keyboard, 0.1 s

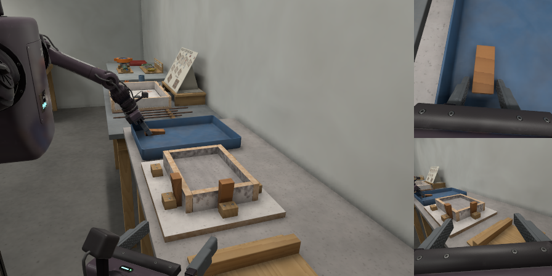R -41 309 366, 43 7 90, 90 -11 -42, 110. L -261 486 1296, 49 85 19, 36 0 -93, 48. Base. Camera 490, 1 37 93, 100 -2 0

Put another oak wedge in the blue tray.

L> r13
